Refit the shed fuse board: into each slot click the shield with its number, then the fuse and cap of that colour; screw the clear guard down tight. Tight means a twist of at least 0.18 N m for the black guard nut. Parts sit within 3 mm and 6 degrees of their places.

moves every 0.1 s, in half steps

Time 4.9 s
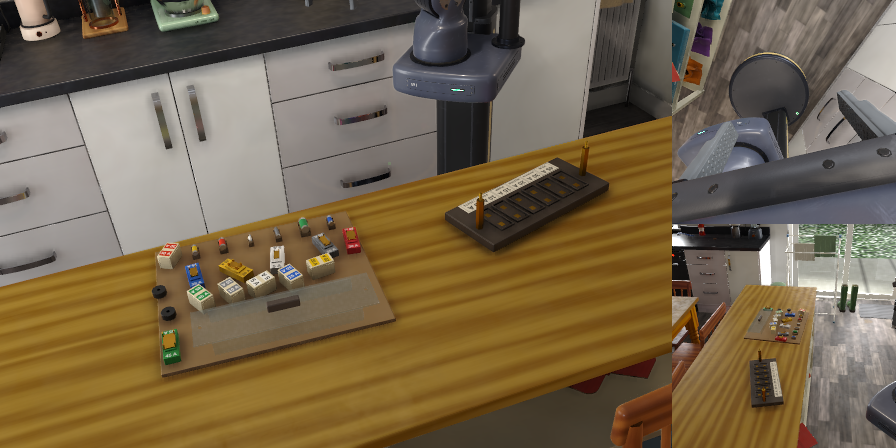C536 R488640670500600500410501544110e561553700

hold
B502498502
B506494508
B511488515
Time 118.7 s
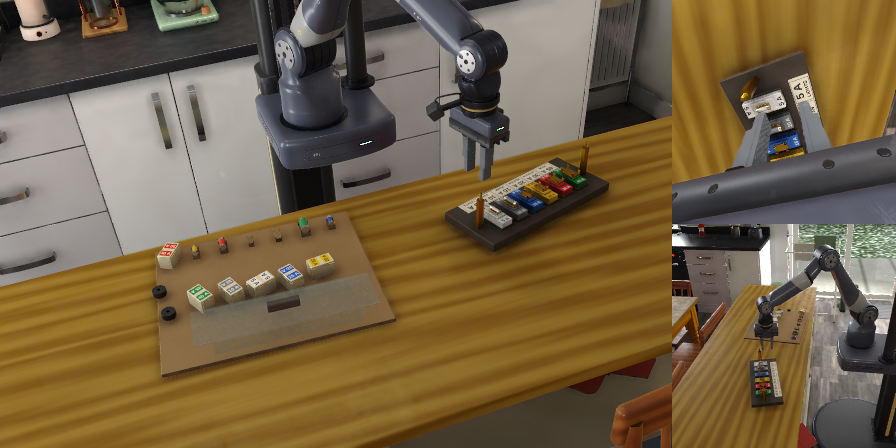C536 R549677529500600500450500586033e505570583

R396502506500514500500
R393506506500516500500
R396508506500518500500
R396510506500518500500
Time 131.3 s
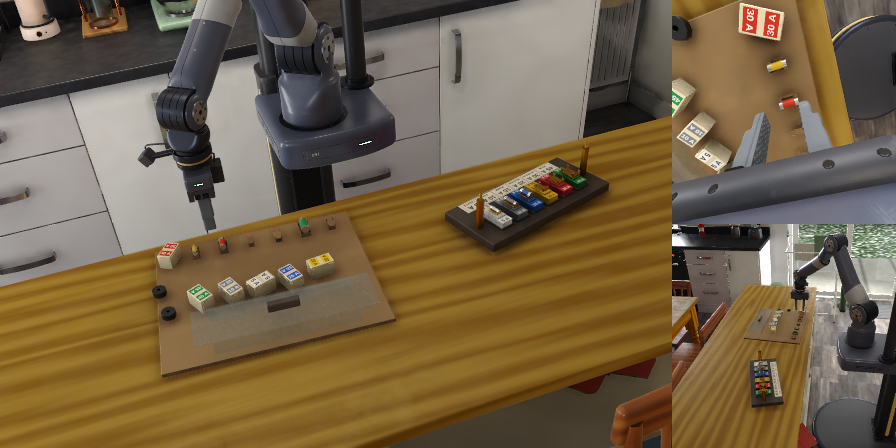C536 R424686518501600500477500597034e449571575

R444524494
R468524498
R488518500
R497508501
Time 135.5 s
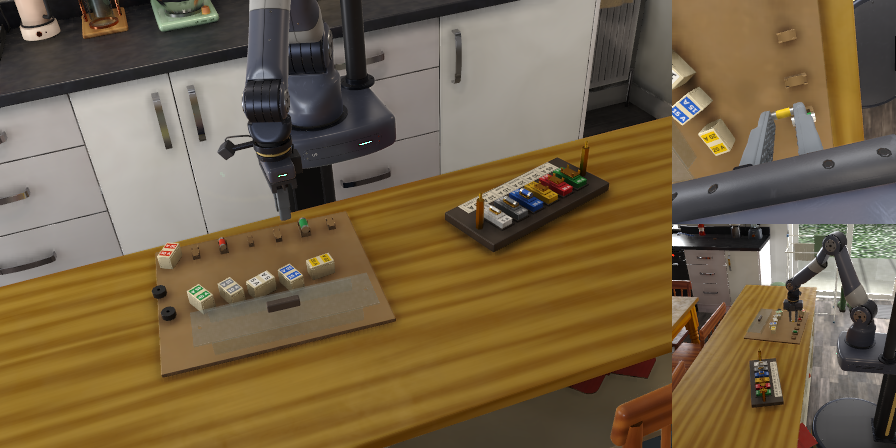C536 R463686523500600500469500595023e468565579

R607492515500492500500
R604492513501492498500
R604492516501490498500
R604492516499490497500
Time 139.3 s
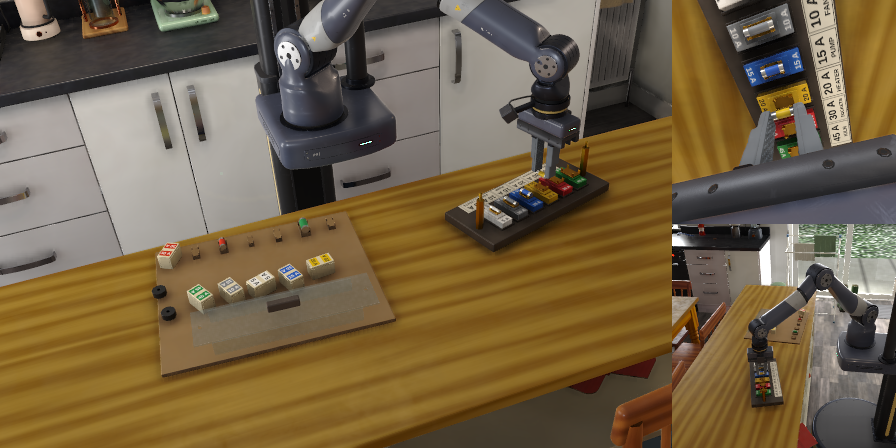C536 R586687540500600500446500584023e527585583

R497520501
R497518501
R499514502
R498510503
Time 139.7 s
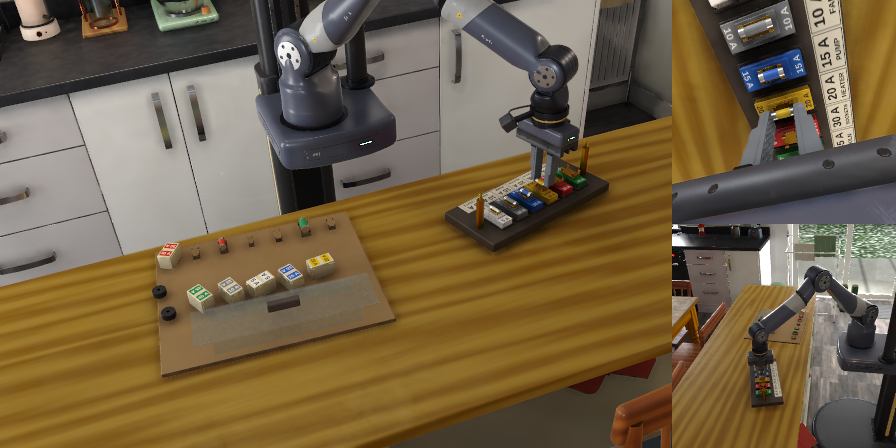C536 R586691540500600500446500584023e529587582

R498508503
R499510502
R497512501
R496518499
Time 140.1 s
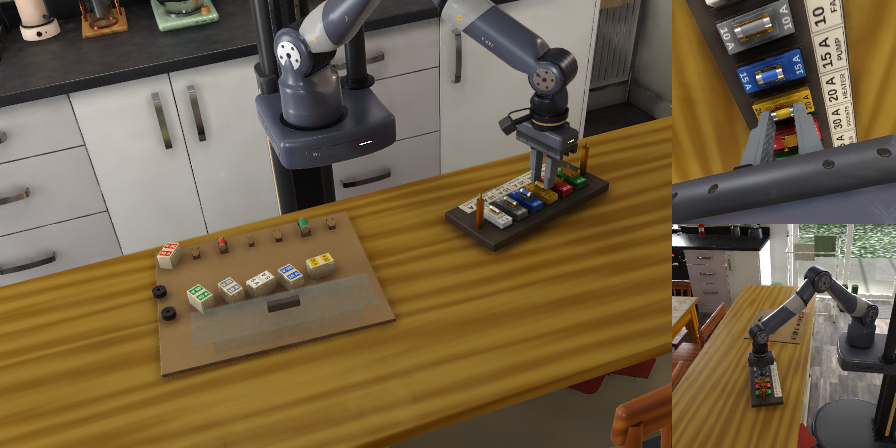C536 R586692540500600500446500584023e529588582

R497524501
R497528501
hold
hold
R497518501
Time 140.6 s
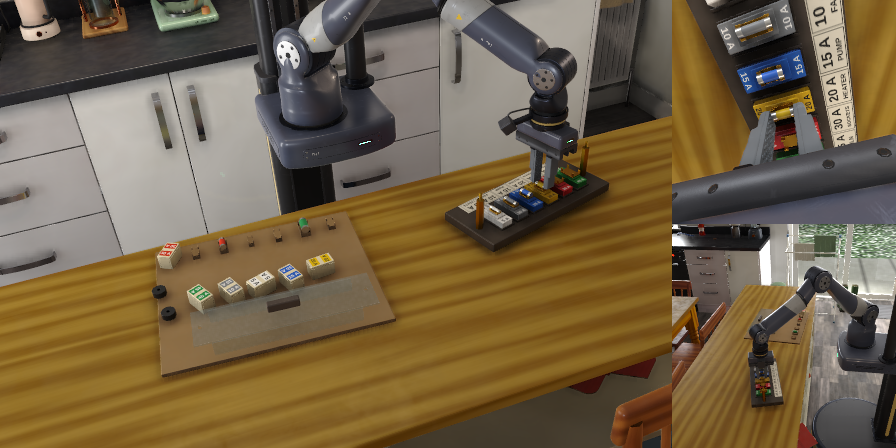C536 R586692540500600500446500584023e529588581

R497508501
R497500501
R497496501
R497494501
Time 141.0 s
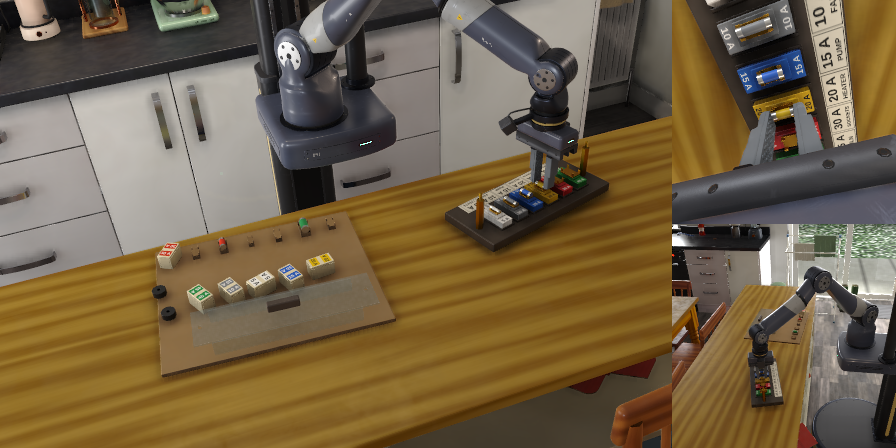C536 R586692540500600500446500584023e529588582

hold
hold
R499494502500498500510
R499494502500498500508
hold
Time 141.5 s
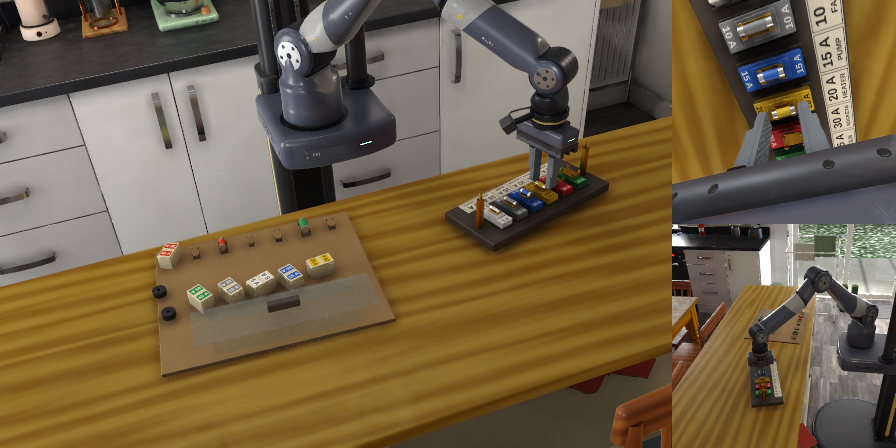C536 R586692540500600500445500583031e529588582

hold
R494490501
R493474500
R475466498
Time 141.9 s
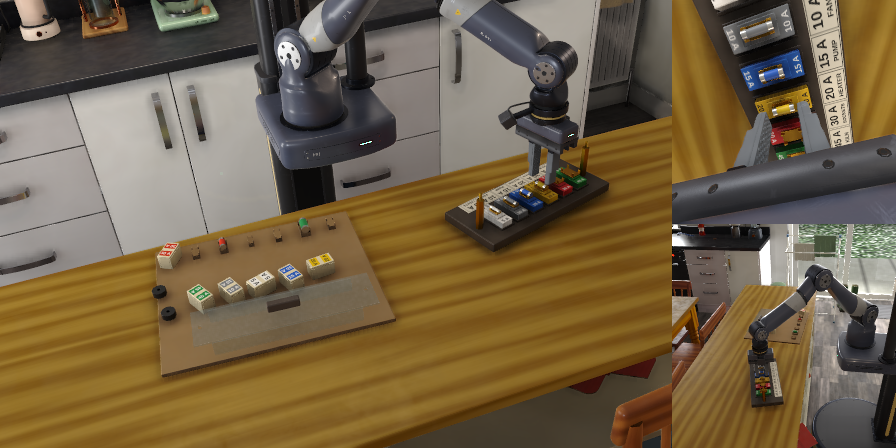C536 R585688540500600500445500583031e528586582

R447468494500502500500
R420474491
R402482488500502500500
R396488487500504500500
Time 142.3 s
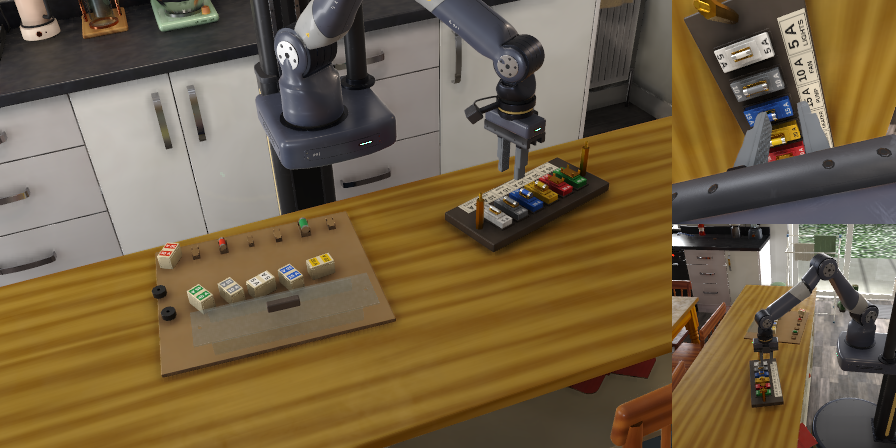C536 R567684538500600500446500584031e518577583

R392492486500506500500
R392494486500506500506
R392496486500506500500
R392498486500508500500
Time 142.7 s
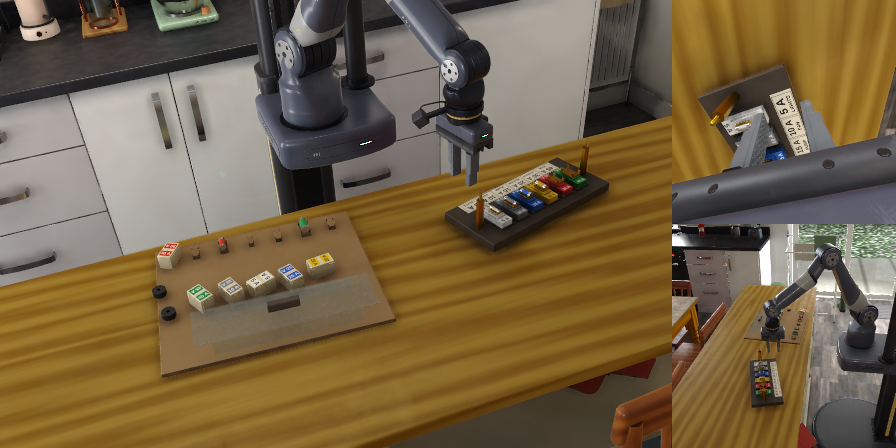C536 R544683534501600500451500587037e505570584

R393498487499508502500
R393498487499508502500
R392500486500510500500
R391500488502510501500
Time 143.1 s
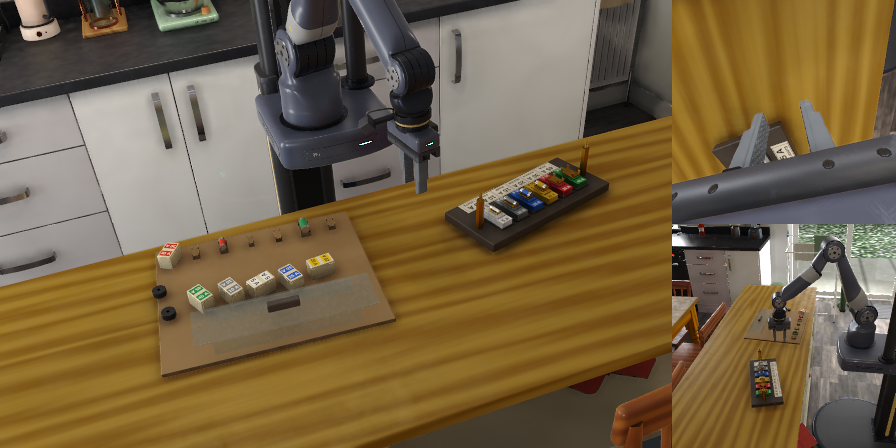C536 R520683531501600500457500590037e493565584

R393498487501508503500
R393498487499508502500
R393500487499510502500
R393498487500510500500
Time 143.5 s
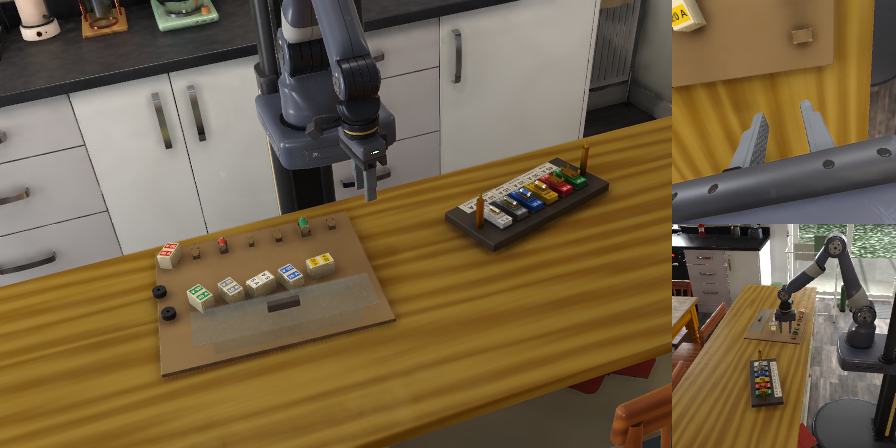C536 R497683529500600500463500593037e483563584

R392500486500510500500
R395500486499508502500
R393498487501508503500
R392498486501508503500
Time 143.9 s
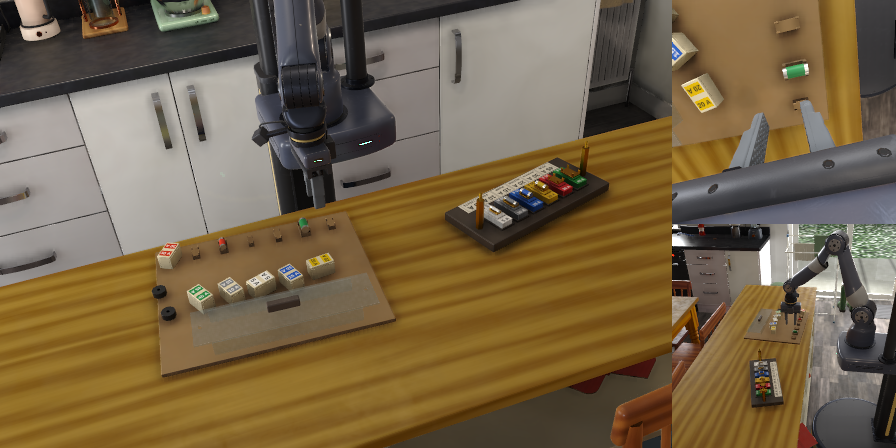C536 R473683526500600500469500595037e473563583

R395500486500506500500
R393502487500506500500
R393504487499506502500
R393506487
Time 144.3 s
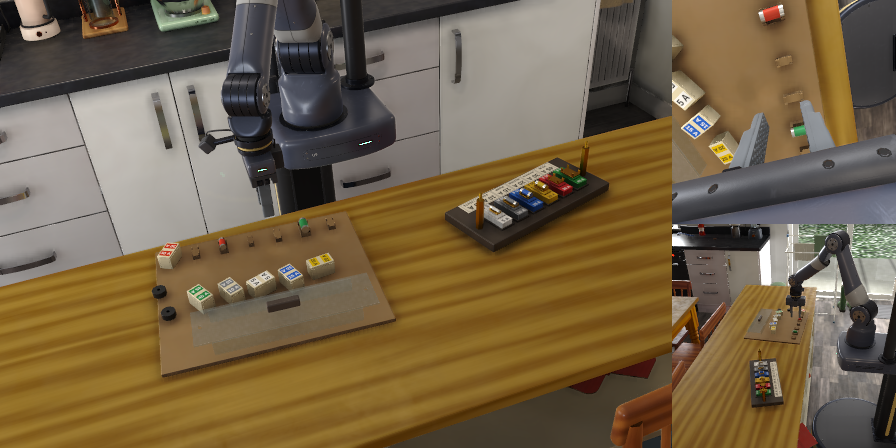C536 R450683522501600500474500596037e463565581

R398508488501502503500
R408514490
R424520491
R447524494
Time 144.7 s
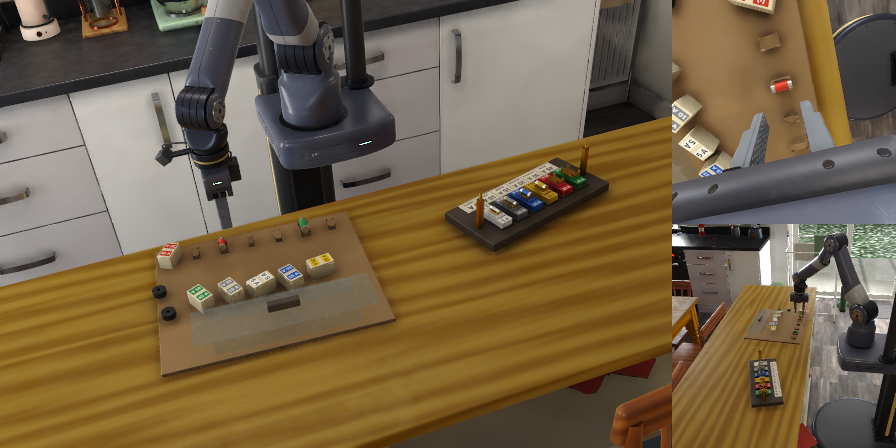C536 R431687520500600500474500597037e454569576

R471524497
R488518500
hold
hold
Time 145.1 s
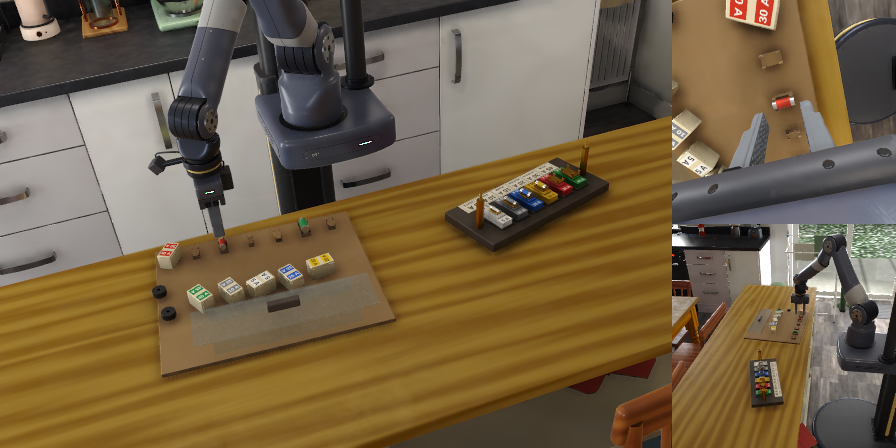C536 R429690520500600500474500597037e451571574

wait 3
R503500499
hold
R502500501
hold
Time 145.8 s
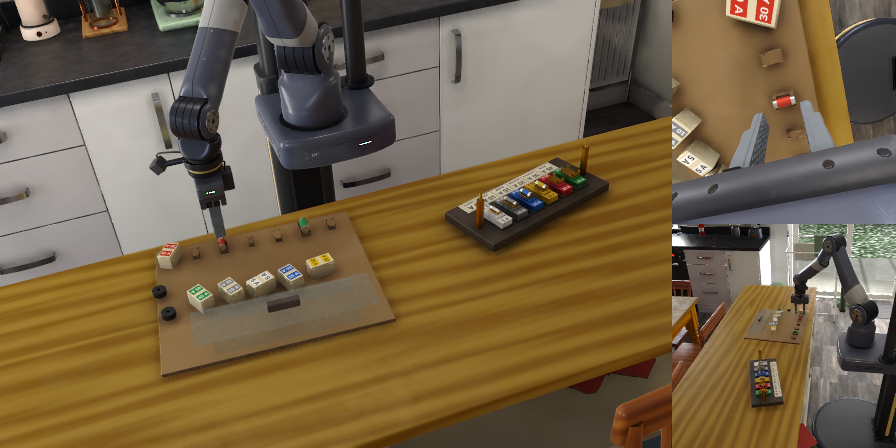C536 R429690520500600500474500597037e451571574

hold
R502512501500502500500
R501524503498504499500
R501528503
R501526503
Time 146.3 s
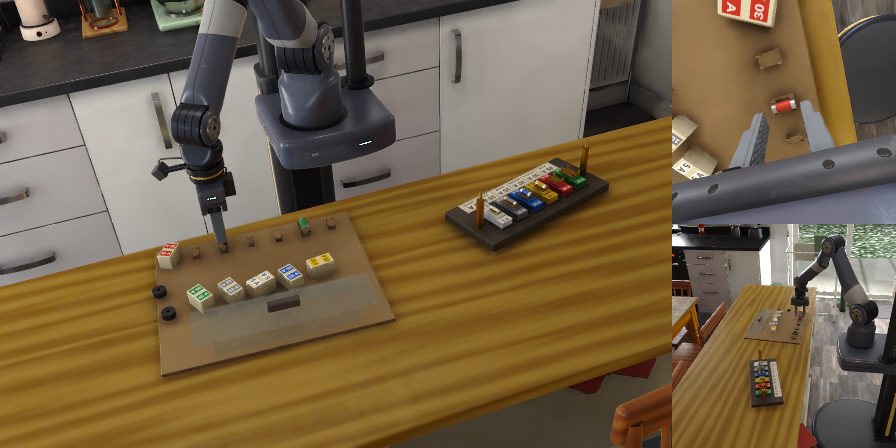C536 R429695520500600499476501597037e450573572

R502520501
R500514500
R499508502
R501504503
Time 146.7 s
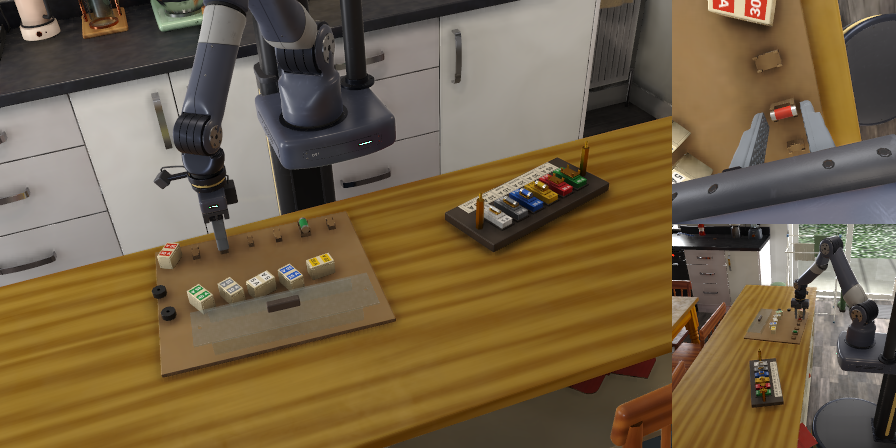C536 R429698520500600499476501597037e449575570

hold
hold
R500498500500500500463
hold
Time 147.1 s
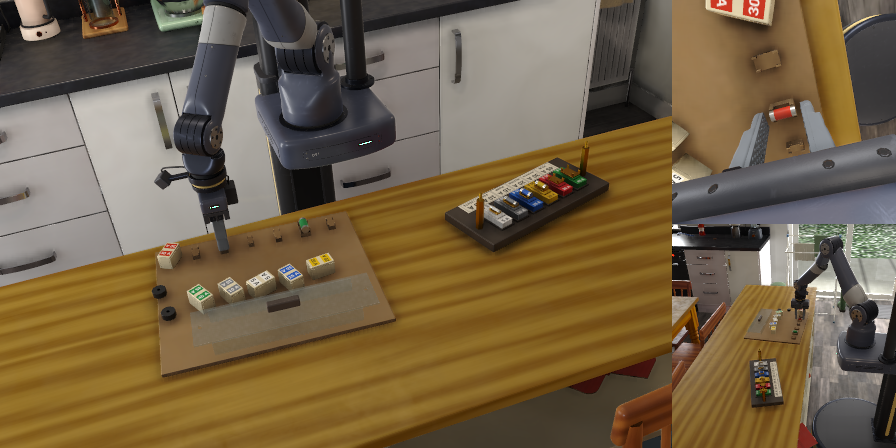C536 R429698520500600499476501597033e449575570

hold
hold
hold
hold
R503482502
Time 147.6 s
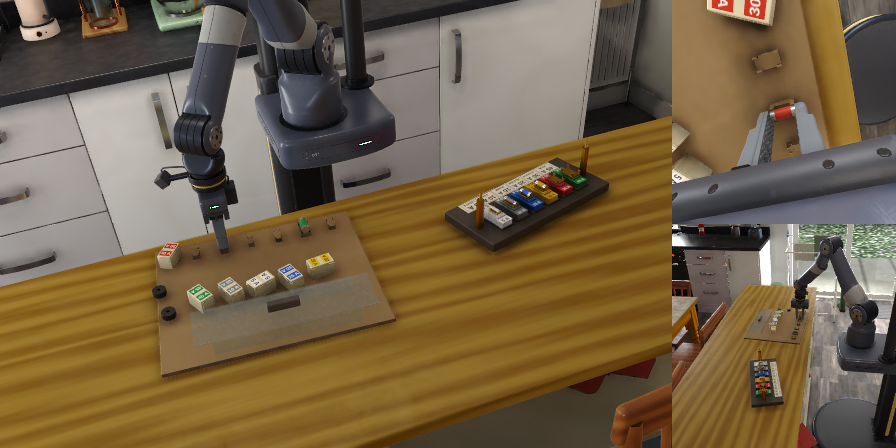C536 R429698520500600500476500597026e449575570

R509464504
R536460507
R567464511
R591472514500498500500
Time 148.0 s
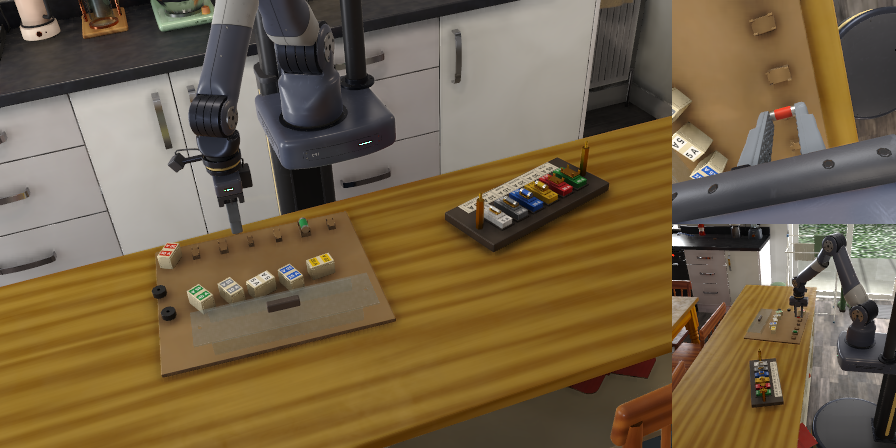C536 R440690521500600499476501597026e455570575

R604478516
R608484518501496498500
R609486519501494498500
R609490516501494498500
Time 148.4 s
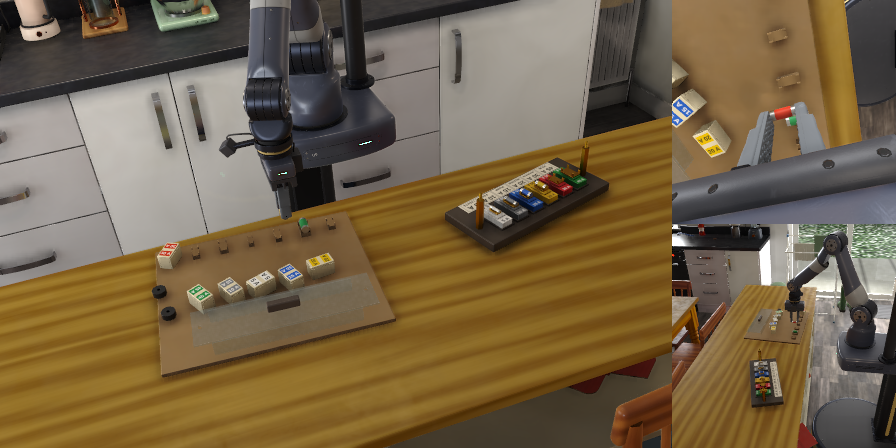C536 R464687525500600500472500596026e467565580

R611490518501492498500
R611492518501492498500
R608492518498492499500
R611492518498490499500
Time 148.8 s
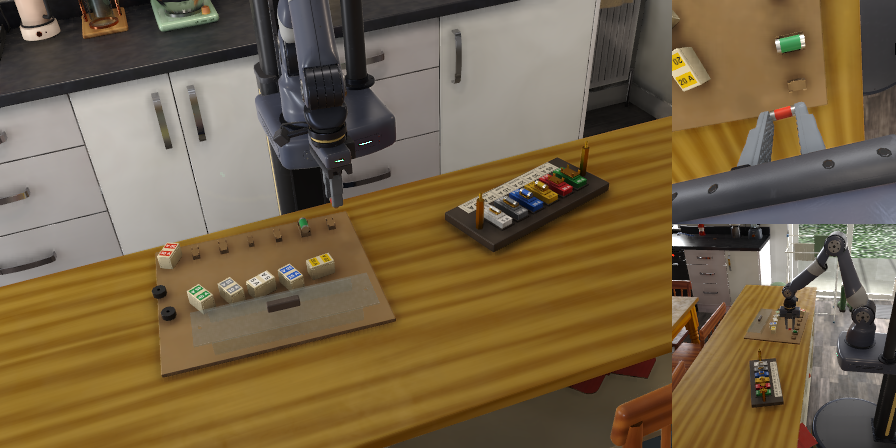C536 R488685529499600499466500594026e477563583

R611490518501490498500
R609490516501490498500
R611492518499490497500
R611492518499490497500
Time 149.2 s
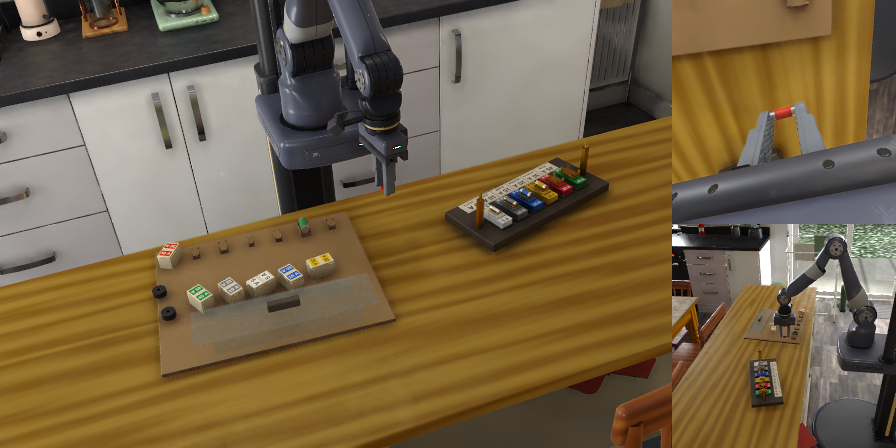C536 R512683533500600500459500591026e487563586

R609492516501490498500
R609492516501490498500
R609492516500490500500
R608492518500492500500
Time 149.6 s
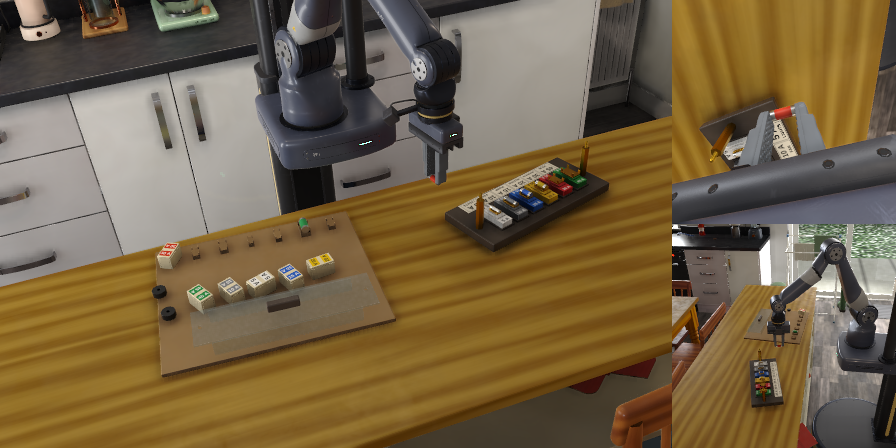C536 R536681537499600500452500588026e498566586

R608492518501492498500
R608490518499492497500
R608490518499494497500
R608492518501494498500
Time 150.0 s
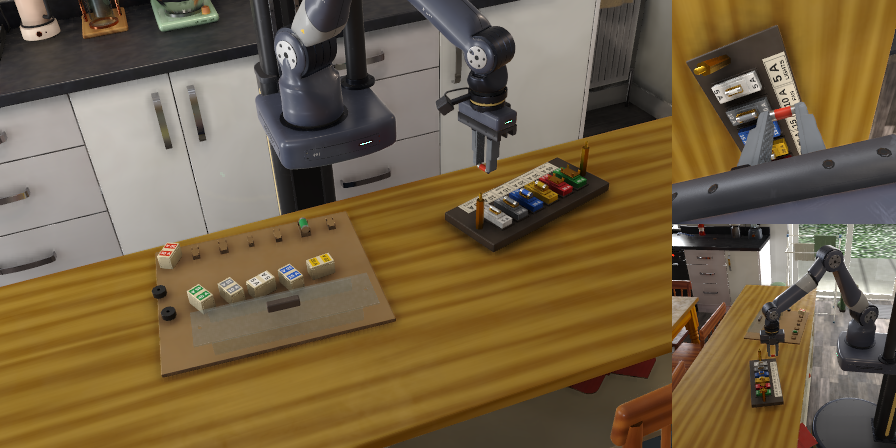C536 R561680540500600500448500585026e509570587

R608494518500494500500
R606498517498496499500
R604502516
R594508517
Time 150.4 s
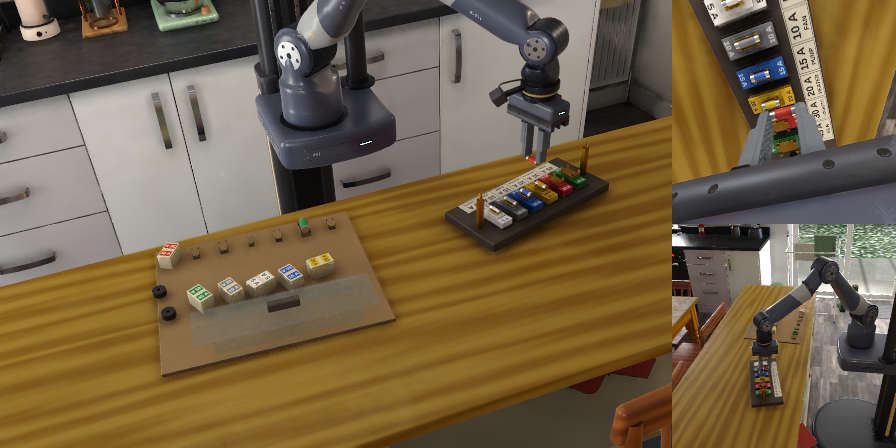C536 R584680544500600500446500584026e523579587

R579514514
R551520510501498498500
R526524505
R508518503
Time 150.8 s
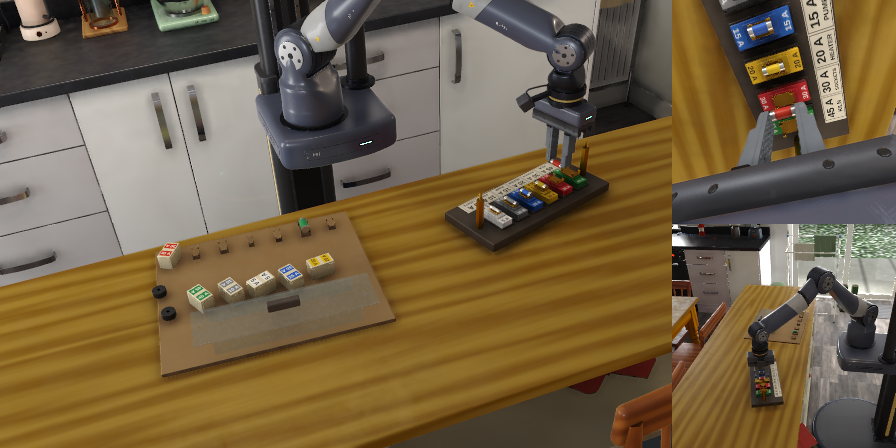C536 R595685546500600500445500584026e531587586

R501508503
R497502501
hold
R497498501
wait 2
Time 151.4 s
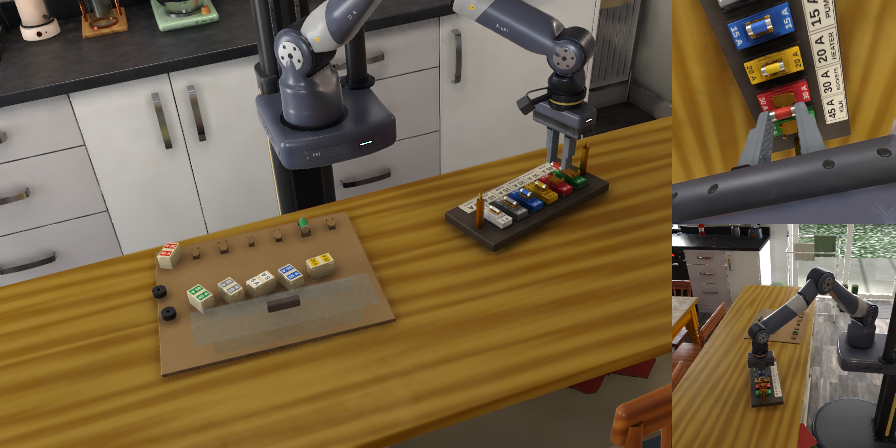C536 R595686546500600500445500584026e532588586

hold
hold
R494498501
hold
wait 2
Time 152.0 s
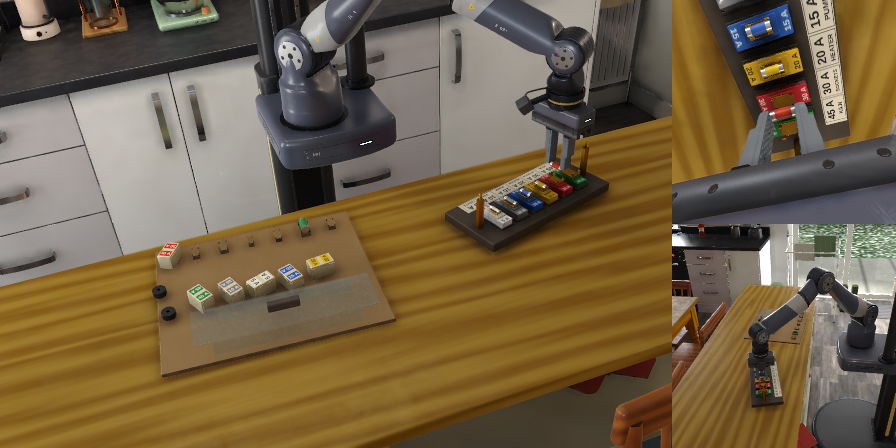C536 R594686546500600500445500584026e531587586

R499508502
R497518501
R497520501
R497518501
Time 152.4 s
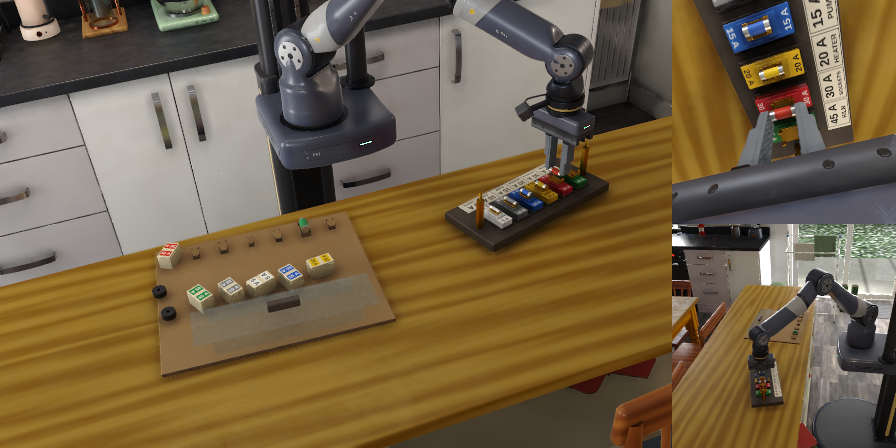C536 R594689546500600500445500584026e532589585

R499514502
R499510502
R499508502
R497510501
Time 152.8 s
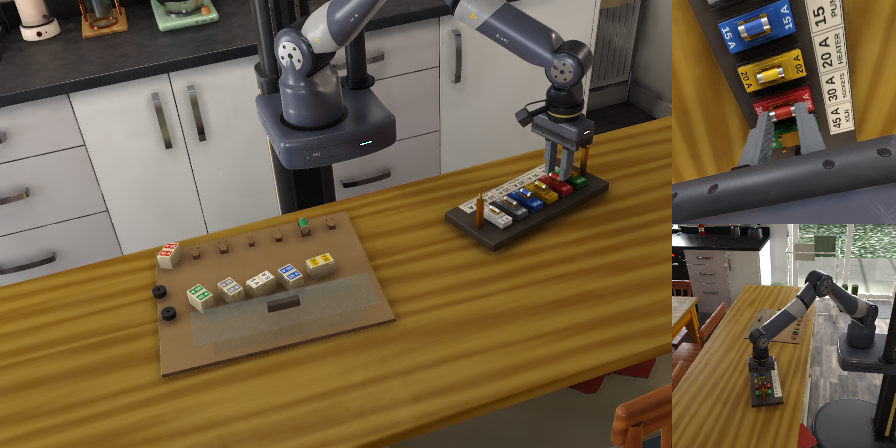C536 R595692546500600500445500584026e533590584

R497512501
R496520499
R497524501
R497530501
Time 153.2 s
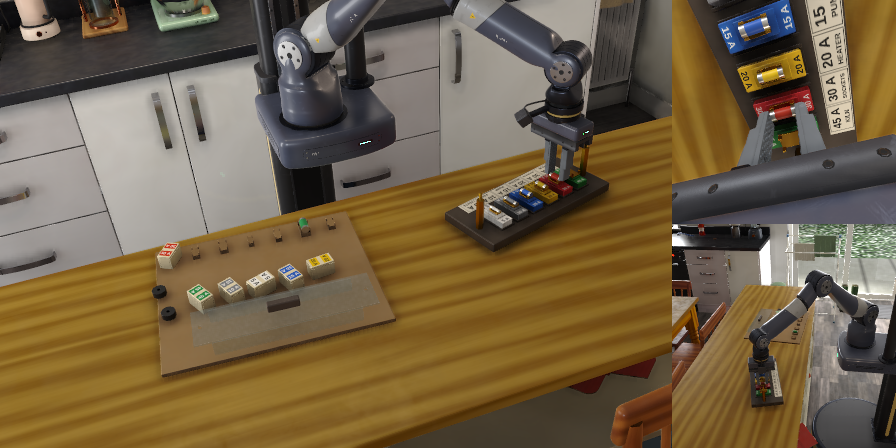C536 R595692546500600500445500584026e533590584

hold
R497528501
R497518501
R497508501
R497500501
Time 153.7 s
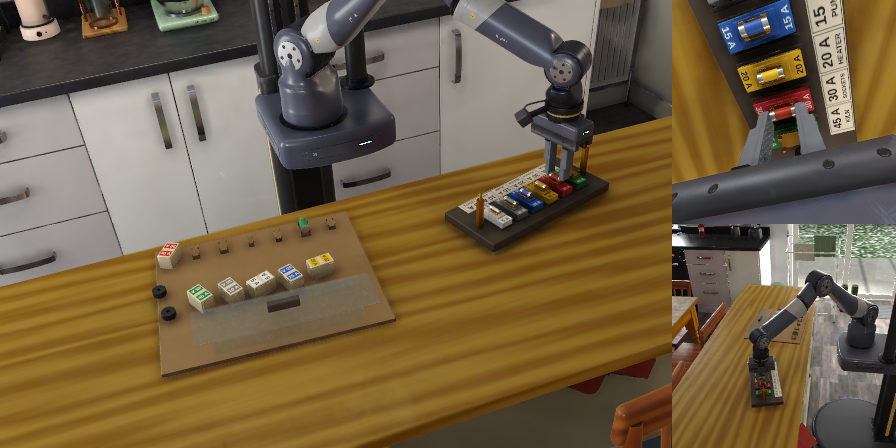C536 R595692546500600500445500584026e533590584

R497496501
R497494501500502500500
hold
R499492502
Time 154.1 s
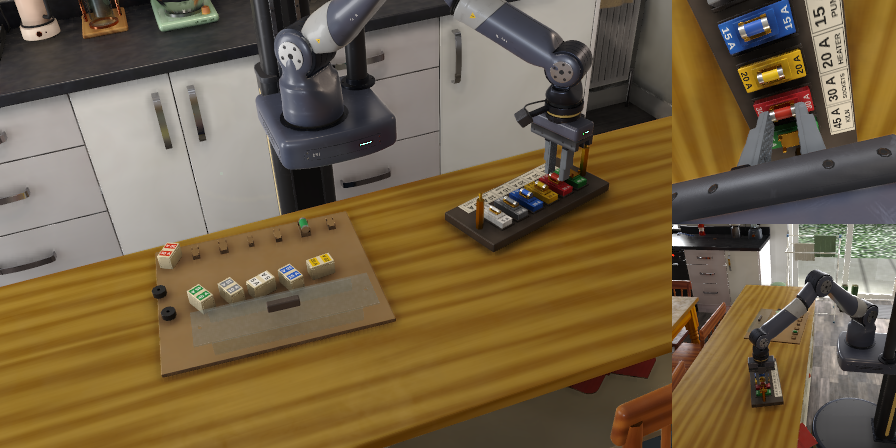C536 R595692546500600500445500584026e533590584

hold
hold
hold
R497502501
R497502501500500500510
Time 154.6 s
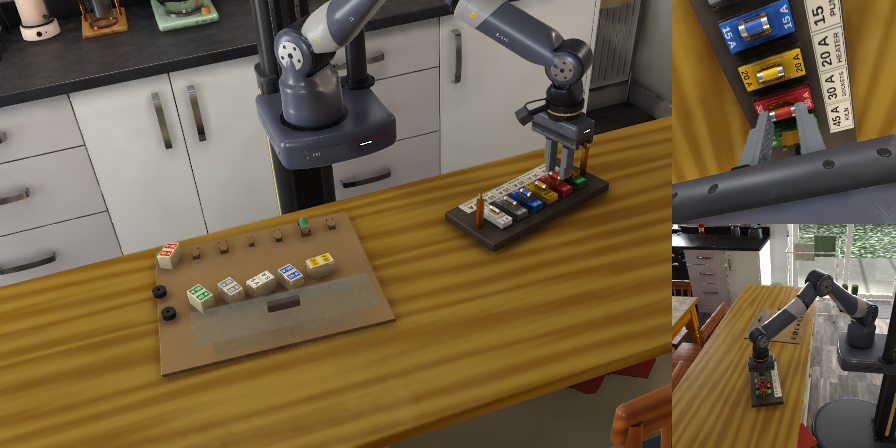C536 R595691546500600500446500584026e533590585

R497502501500500500507
hold
hold
R497496501
